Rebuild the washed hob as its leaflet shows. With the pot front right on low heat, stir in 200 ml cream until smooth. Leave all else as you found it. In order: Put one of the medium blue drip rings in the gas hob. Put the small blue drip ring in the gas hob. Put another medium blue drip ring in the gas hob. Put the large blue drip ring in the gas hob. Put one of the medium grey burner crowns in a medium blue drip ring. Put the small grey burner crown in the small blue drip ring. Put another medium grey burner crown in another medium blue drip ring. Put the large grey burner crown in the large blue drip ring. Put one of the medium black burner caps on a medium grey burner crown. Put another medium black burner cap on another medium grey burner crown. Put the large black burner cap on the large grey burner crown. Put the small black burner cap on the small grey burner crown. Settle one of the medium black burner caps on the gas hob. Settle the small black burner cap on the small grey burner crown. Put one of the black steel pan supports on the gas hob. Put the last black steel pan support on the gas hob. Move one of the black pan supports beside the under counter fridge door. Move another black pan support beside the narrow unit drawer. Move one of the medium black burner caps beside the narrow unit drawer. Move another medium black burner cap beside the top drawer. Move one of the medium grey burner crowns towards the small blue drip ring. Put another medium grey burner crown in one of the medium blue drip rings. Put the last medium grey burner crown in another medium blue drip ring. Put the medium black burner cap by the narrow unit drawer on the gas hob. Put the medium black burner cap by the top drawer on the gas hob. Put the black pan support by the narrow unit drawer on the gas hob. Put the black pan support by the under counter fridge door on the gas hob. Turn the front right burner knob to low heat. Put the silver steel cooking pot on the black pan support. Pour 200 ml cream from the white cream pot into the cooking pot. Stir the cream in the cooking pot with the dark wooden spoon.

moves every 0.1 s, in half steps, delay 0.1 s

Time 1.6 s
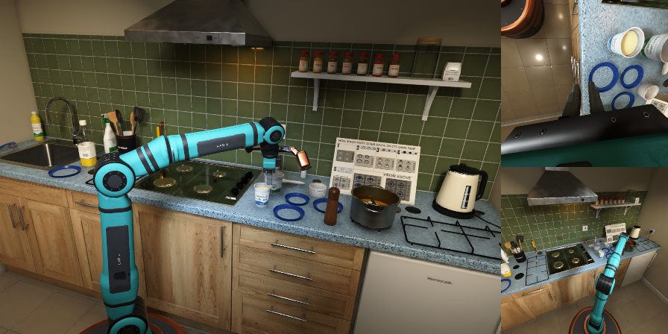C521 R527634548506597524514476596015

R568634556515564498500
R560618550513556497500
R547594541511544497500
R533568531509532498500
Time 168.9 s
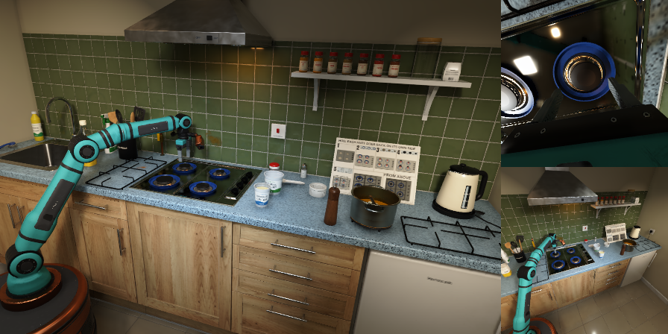C521 R408667709500600501532499595086

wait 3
R496496501
hold
hold
R496510501
R496526501
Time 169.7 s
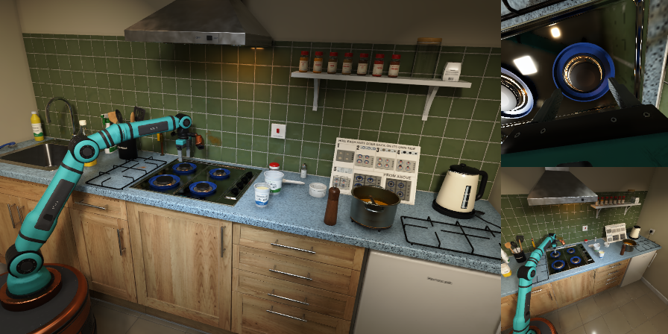C521 R407667710500600501532499595086

R496542501498500500500
R496548501
R496546501
R496538499
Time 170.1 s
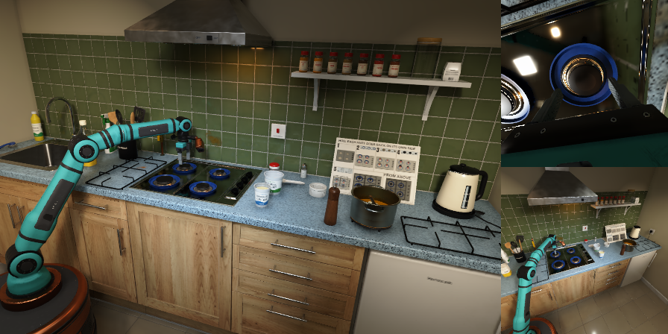C521 R407673710500600500532500595086

R496524499
R496510499500500500500
hold
hold
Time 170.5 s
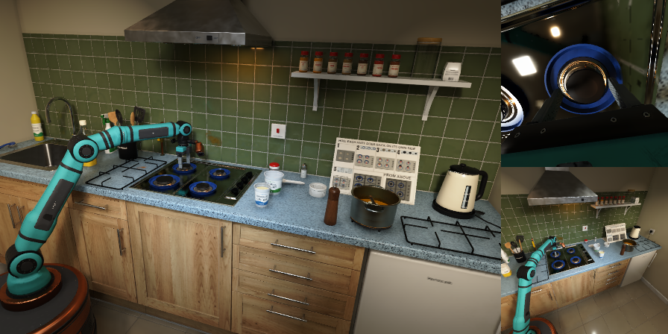C521 R407678710500600500532500595086

R498498500500500500460
R498498500500500500460
R498498500500500500460
R498498500500500500490
